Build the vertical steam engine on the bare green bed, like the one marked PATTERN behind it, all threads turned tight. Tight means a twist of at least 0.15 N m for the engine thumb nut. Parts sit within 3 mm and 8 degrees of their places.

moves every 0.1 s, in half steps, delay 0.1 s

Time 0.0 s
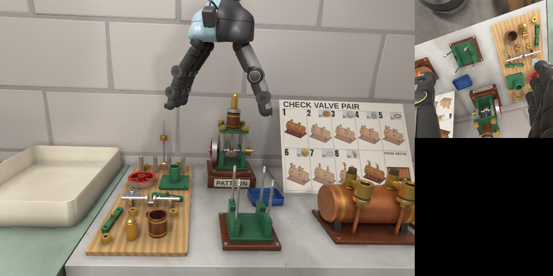C517 R511521373500600500405500532152t500408676i530590678m500590678r470590678e561385293

hold
R499500498
R498500494 B502500500
R497500490 B504500500
R496498489 B506500500
R496500487 B508500500
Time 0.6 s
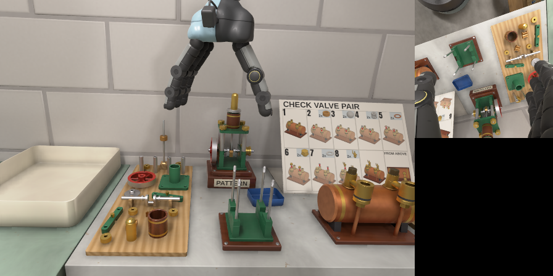C517 R511521373500600500405500532152t500408676i530590678m500590678r470590678e562384293

R494500483 B509500500
R493500479 B511500500
R492500475 B512500500
R491498473 B514500500
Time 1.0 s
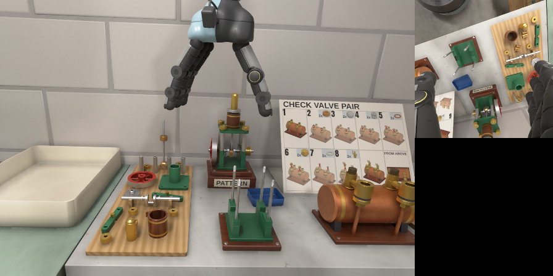C517 R511521373500600500405500532152t500408676i530590678m500590678r470590678e563383295

R493500473 B515500500
R493500471 B516500500
R490500470 B516500500
R488500468 B517500500
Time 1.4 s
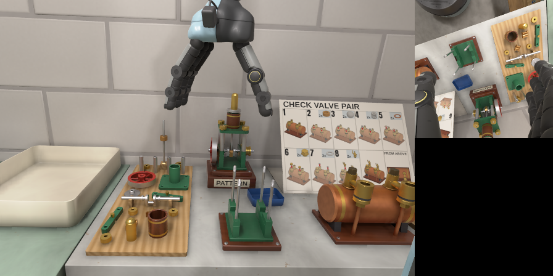C517 R511521373500600500405500532152t500408676i530590678m500590678r470590678e564381298

R490500468 B517500500
R490498470 B517500500
R492500467 B516500500
R490500468 B516500500
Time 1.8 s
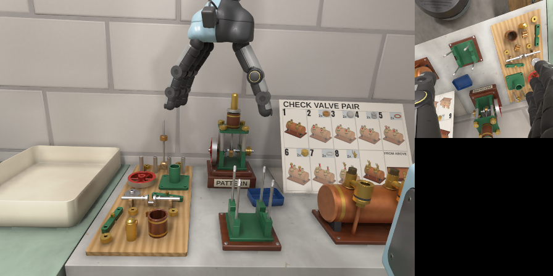C517 R511521373500600500405500532152t500408676i530590678m500590678r470590678e566379301

R491500471 B515500500
R491498473 B515500500
R492498475 B513500500
R493500477 B512500500
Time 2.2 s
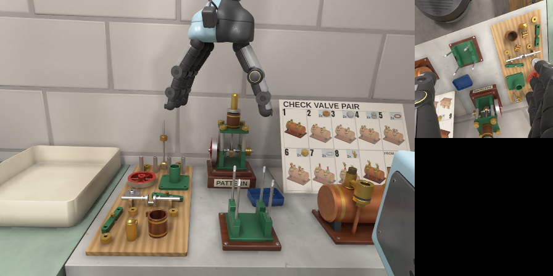C517 R511521373500600500405500532152t500408676i530590678m500590678r470590678e567377303

R493500479 B510500500
R494500483 B509500500
R496500489 B507500500
R497500490 B505500500
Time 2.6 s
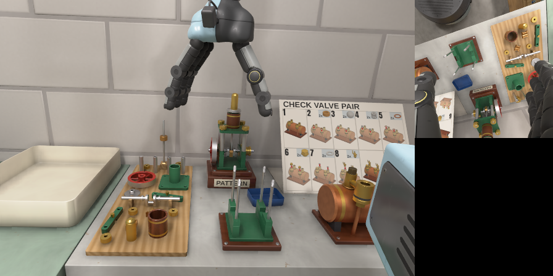C517 R511521373500600500405500532152t500408676i530590678m500590678r470590678e568377305

B503500500
R501498496
hold
hold
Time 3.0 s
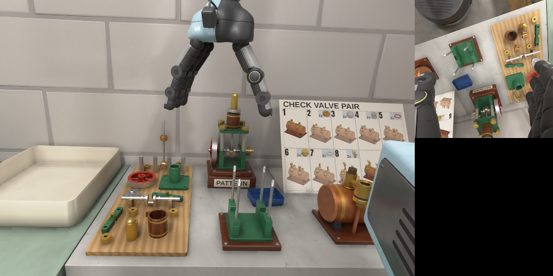C517 R511521373500600500405500532152t500408676i530590678m500590678r470590678e569377305

hold
hold
Ri500503499r500503499
Ri500513494r500513494
Ri500520490r500520490
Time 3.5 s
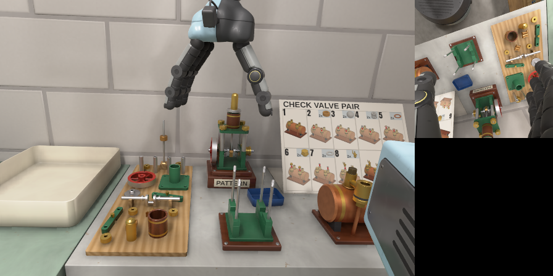C517 R511521373500600500405500532152t500408676i530595677m500590678r470595677e569377306

Ri500527483r500527483
Ri500521485r500521485
Ri500513490r500513490
Ri500507494r500507494
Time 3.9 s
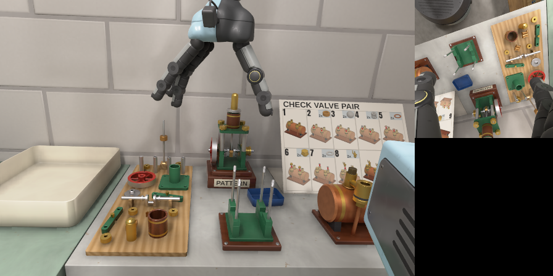C517 R511521373500600500405500532152t500407676i530622660m500590678r470622660e569377306

hold
hold
R494494502t500504500m500497500
R484484503503500501500t500507500m500493500
R476496504504502501500t500510500m500490500
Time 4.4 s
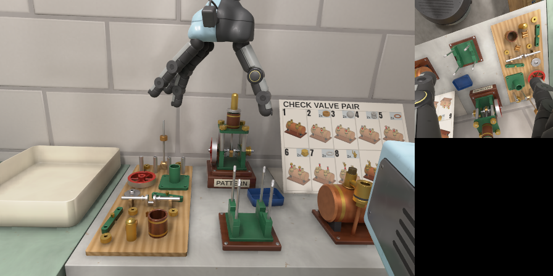C517 R510520373500600500405500532152t500410676i530625657m500588678r470625657e568376305

R472520505504502501500t500510499m500490499
R471542507t500509499m500490499
R470548510504500501500t500508500m500490500
R468546506505502503500t500507500m500490500
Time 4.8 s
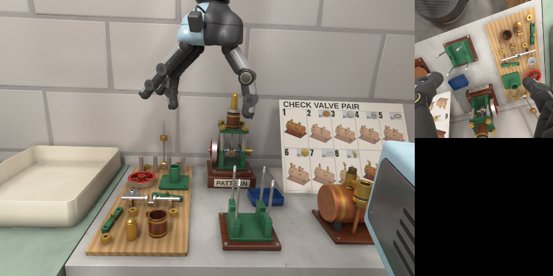C517 R504525375500600502406499533129t500422676i530625657m500574678r470625657e564380310

R470544503505502503500t500506500m500490500
R471546507504502501500t500507500m500489500
R471546507504500501500t500507500m500489500
R468546506505500503500t500508499m500489500
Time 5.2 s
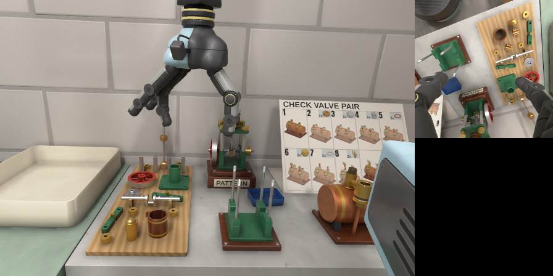C517 R498535376499600505406498534108t500430676i530625657m500561678r470625657e557384316

R470544505505502503500t500509499m500489500
R471544507504502501500t500509500m500489498
R471546507506500500500t500509500m500488492
R470546505507500502500t500509500m500489487
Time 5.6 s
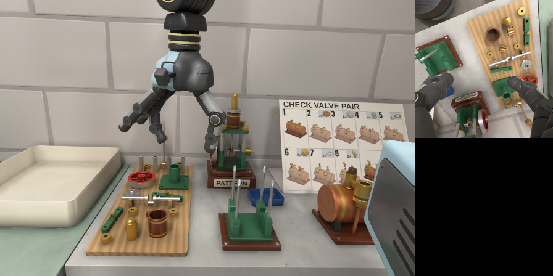C517 R491544378499600508406496535085t500439676i530625657m500547677r470625657e549390320

R470546505505502503500t500509500m500490485
R470546505504502501500t500509499m500491490
R471546507504502501500t500510494m500490495
R468544506505500503500t500511489m500491499
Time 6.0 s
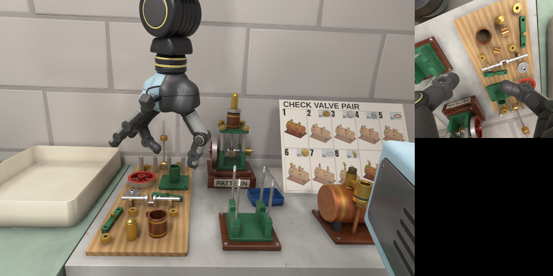C517 R485554379498599511407494536060t500449675i530625657m500533661r470625657e541396323

R471544507505502503500t500511485m500495500
R473544507504502501500t500510487m500497500
R474546504504500501500t500509492
R480544502504500501500t500507497
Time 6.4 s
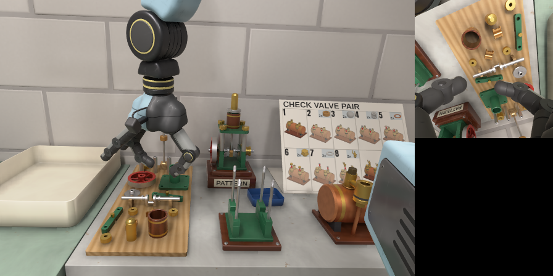C517 R479564381498599514407493537038t500465659i530625657m500526660r470625657e532403326

R484544503t500506500
R490542503503500501500t500495504i500499501m500497499r500499501
R492540502t500503501i500500501m500499500r500500501
R497538499
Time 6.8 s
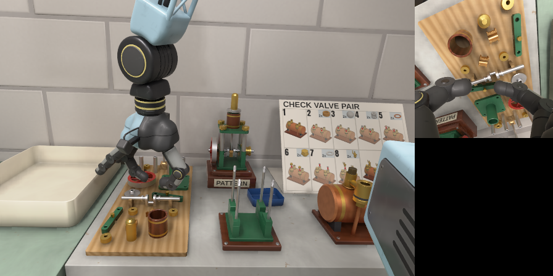C517 R476573381497599516407492537033t500468659i530625657m500524660r470625657e526409328

R500538500m500501500
R502538499t500503499m500501500
R502536499
R499526498i500501499r500501499
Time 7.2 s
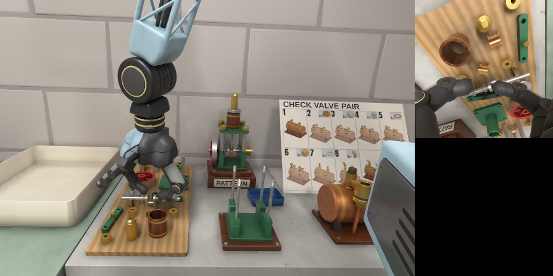C517 R476581381497599516407492537029t500472658i530624658m500525660r470624658e522414330

hold
hold
Ri500502498r500502498
hold
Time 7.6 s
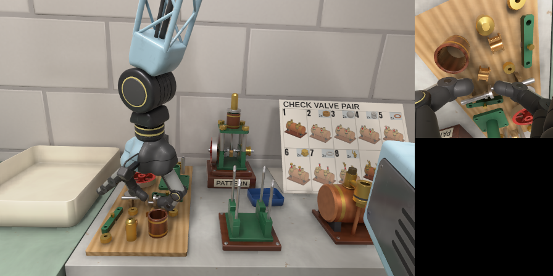C517 R476583381497599516407491537029t500473658i530623658m500525660r470623658e521415330

R501510502
R501526502i500502498r500502498
R498536501t500504500m500496500
R498534501t500505500m500495500
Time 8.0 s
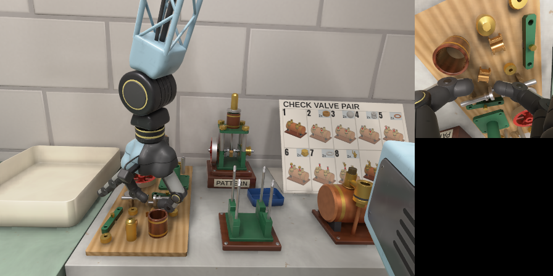C517 R475587381497599516407491537029t500473658i530623659m500525660r470623659e519418332

R500522500m500495500
Rt500504500m500495500
Rm500495500
Rt500503500m500501500
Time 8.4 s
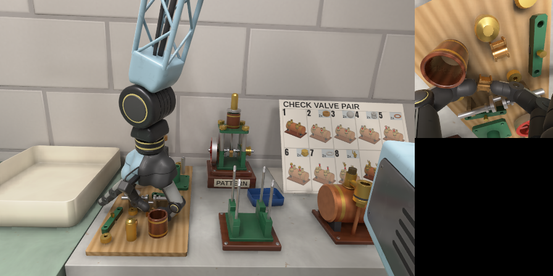C517 R475591381497599516407491537018t500478658i530622659m500519660r470622659e518420332

Rt500504500m500502500
Rt500504500
Rt500504500
Rt500504499
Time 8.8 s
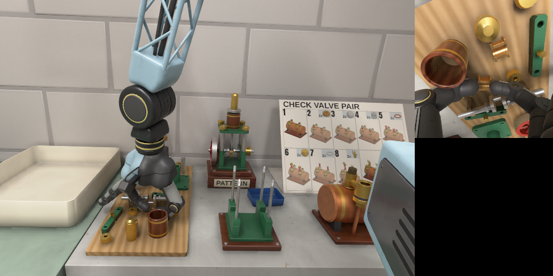C517 R475591381497599516407491537015t500481658i530622659m500520660r470622659e518420332

Rt500504499
Rt500500499i500502498m500496499r500502498
Rt500500499i500499501m500494498r500499501
Rt500501498i500495504m500493497r500495504
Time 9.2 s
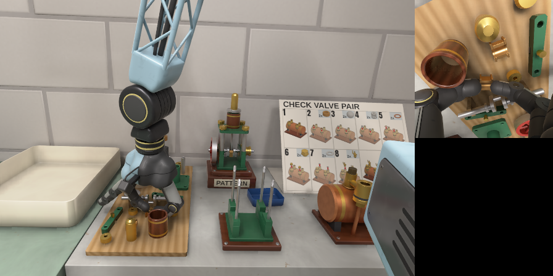C517 R475591381497599516407491537013t500483658i530622660m500519660r470622660e518420332

Rt500503498i500492506r500492506
Ri500491506r500491506
Ri500492506r500492506
Ri500492505r500492505
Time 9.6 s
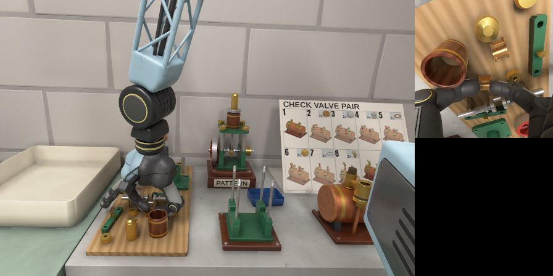C517 R475591381497599516407491537013t500482658i530612667m500518660r470612667e518420332

Ri500492505r500492505
R502480499
R502450499i500493504r500493504
R506426498t500504498i500494503m500494497r500494503
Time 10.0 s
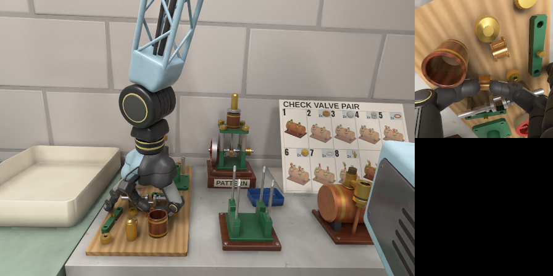C517 R475586381497599516407491537013t500482658i530603673m500518660r470603673e520417331

R514414498500498500500
R530418495500492500500i500496502r500496502
R553426489500486500500i500496501m500493497r500496501
R577440484500482500500t500505497m500491496
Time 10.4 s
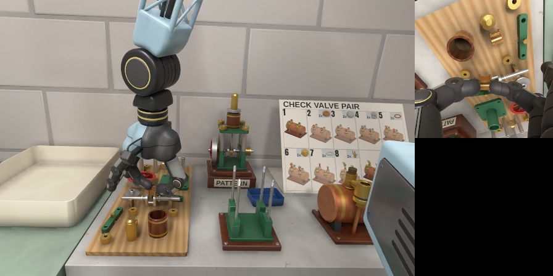C517 R480572380496599516406491533013t500482658i530598675m500518660r470598675e531404326

R593454481500478500500t500506497i500498501m500490495r500498501
R601466480497476499500t500507496m500489494
R603470480497476499500t500508496m500488494
R603470480499476498500m500487493
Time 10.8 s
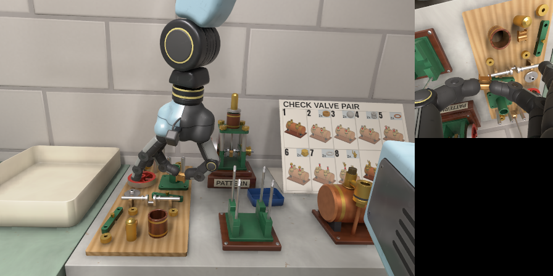C517 R498562376494599516402491517013t500482658i530595676m500518660r470595676e549393325

R602470478499476498500t500509495
R592492479497478499500
R581524484498482501500
R554558491498488501500
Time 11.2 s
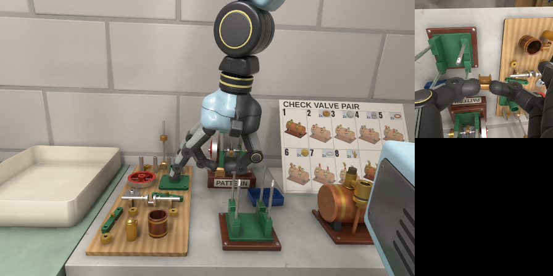C517 R519559372491599514400491501012t500483658i530595676m500518660r470595676e564388324

R523574495499494498500
R506572498
R500558500
R502536499
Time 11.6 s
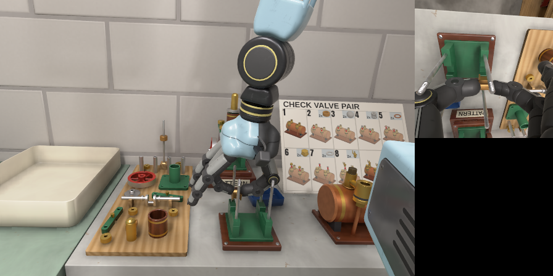C517 R523573371491599513400491496012t500483658i530595676m500518660r470595676e555396332

hold
R500502500
Rt500506497i500499500m500490496r500499500
Rt500504498m500494497
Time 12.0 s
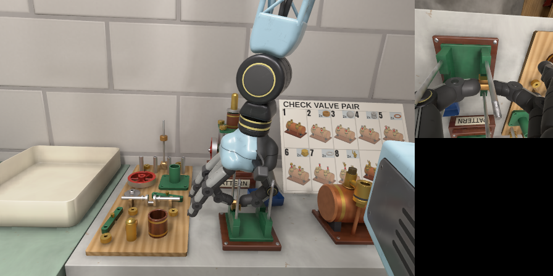C517 R524576371491599514400492496012t500483658i530595676m500518660r470595676e553398332

R498500501499500498500
R496504501500502494500
R497508503499502492500
R498510501
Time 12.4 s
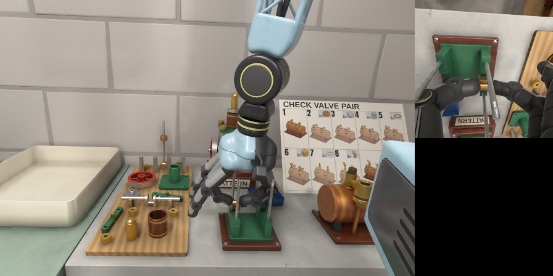C517 R523577371494599514400494497012t500482658i530594676m500518660r470594676e549399332

R500510500
R502508499
R500508500
R500510500m500493497
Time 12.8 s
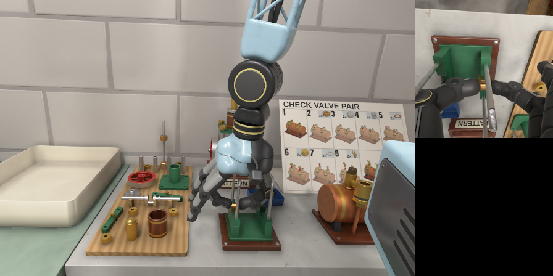C517 R523579371495599513400496497013t500483658i530594676m500518660r470594676e548400333

Rm500494497
hold
hold
R502504499
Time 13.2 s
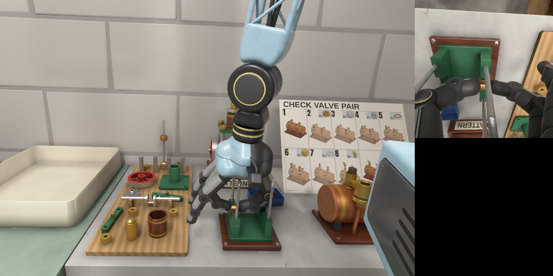C517 R523580371495599513400496497013t500483658i530594676m500518660r470594676e547401333

R500508500t500503498m500495498
R500508500t500501499m500498499
R500506500t500499500m500501500
hold
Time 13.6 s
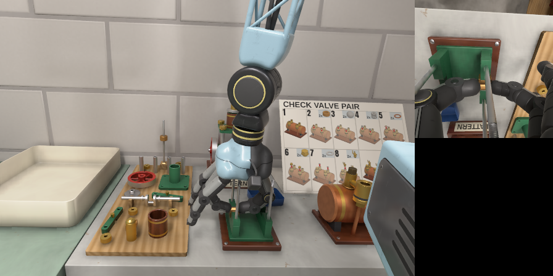C517 R523581372495599513400496497013t500482658i530594676m500519660r470594676e546402334

Rt500498500m500501500
Rm500502500
Rt500496500m500504500
Rt500495500m500505500
Rt500495500i500510495m500503500r500510495
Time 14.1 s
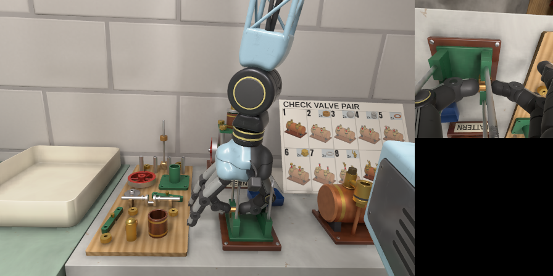C517 R523582371495599513400496497019t500479658i530594676m500522660r470594676e546402334

R500496500i500517491m500500501r500517491
R500470500i500517491m500499500r500517491
R500438500i500516489r500516489
R499414498i500514489r500514489
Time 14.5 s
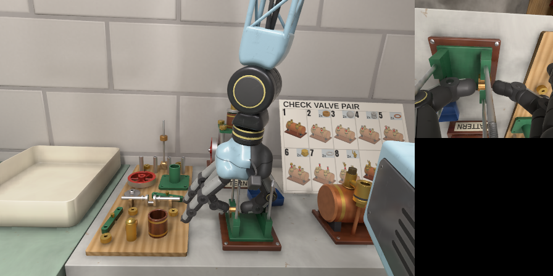C517 R523578372495599513400496497024t500476658i530611668m500523660r470611668e550398331

R493410498498498501500t500498500i500511491m500501500r500511491
R461426498493492498500t500497500m500502500
R430448499490486495500
R403482498486480494500i500502499r500502499
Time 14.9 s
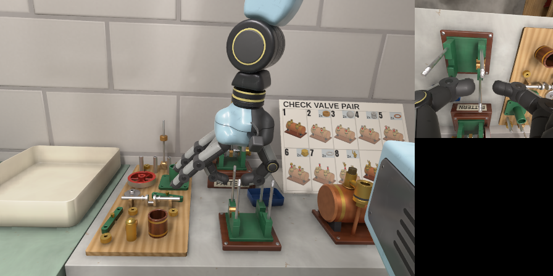C517 R518561371496599511400496494027t500474658i530623658m500524660r470623658e561390326

R388508498486478494500
R384522499484478495500
R384524497484478495500
R386524497486476496500
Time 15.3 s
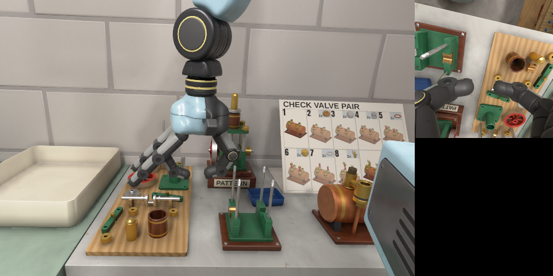C517 R495562371500600500402500479029t500473658i530625657m500525660r470625657e554401337

R387524496486476496500
R396532498486480496500
R413544498489482497500
R439556499493488498500
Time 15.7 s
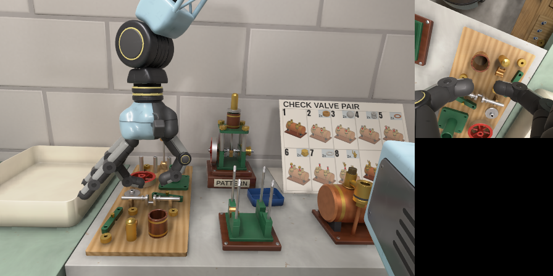C517 R473568370504599490407500463029t500473658i530625657m500525660r470625657e542417346

R464562499496492499500
R483558499
R496550501
R500530500
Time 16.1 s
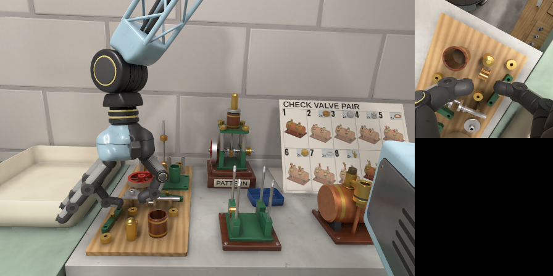C517 R466581370506599487409500458029t500473658i530625657m500525660r470625657e536428350

hold
hold
hold
hold
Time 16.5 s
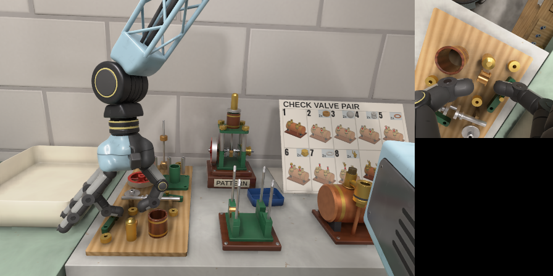C517 R466583370506599487409500459029t500473658i530625657m500525660r470625657e535429351

R500516500500498500500
R503532501500496500500t500503500m500498500
R503538501t500506500m500495500
R501528502m500495500
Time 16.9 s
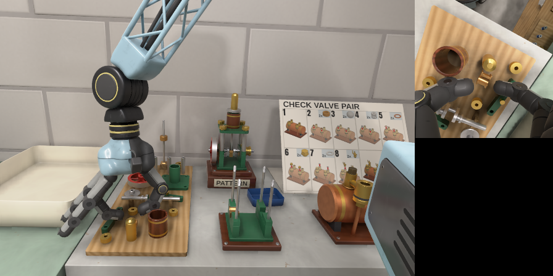C517 R466588370506599487410500457027t500474658i530625657m500524660r470625657e534433352

R501516497m500495500
Rt500503500m500495500
Rt500498500
Rm500496501
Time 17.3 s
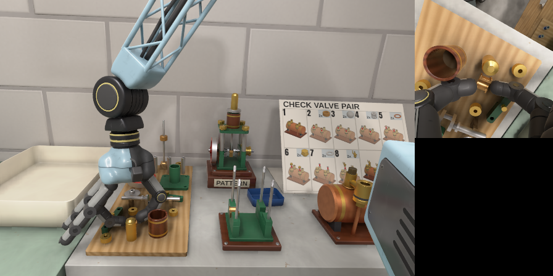C517 R466590370506599487410500457018t500477659i530625657m500518659r470625657e533434352

Rm500496501
Rm500496501
Rm500496501
Rm500496501
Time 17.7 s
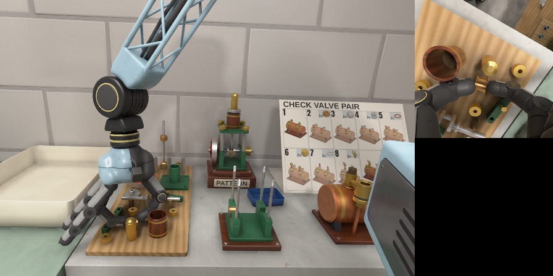C517 R466590370506599487410500457016t500475659i530625657m500514659r470625657e533434352

Rm500496501
Rt500506498i500499501m500498499r500499501
Ri500497503m500498499r500497503
Rt500507498i500495504m500497499r500495504
